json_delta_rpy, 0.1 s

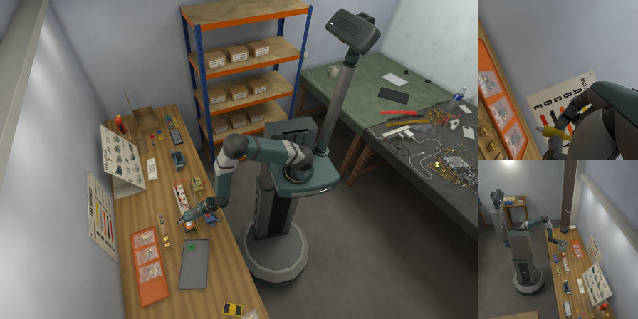R 90 -581 169, -23 -57 -79, 39 -80 46, 0, tips 18 35 106, 20 56 107, 6 45 62. Base. Camera 738 -422 1311, -65 13 -75, 20 98 0

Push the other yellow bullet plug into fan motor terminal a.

{"arm": {"position": {"x": -16.2, "y": -3.1, "z": -3.7}, "rotation": {"roll": -0.9, "pitch": 3.9, "yaw": 0.1}, "grip": 0.00, "thumb": {"thumb_x": -0.5, "thumb_y": -3.0, "thumb_z": 2.0}, "index": {"index_x": -0.5, "index_y": 2.5, "index_z": 2.0}}}
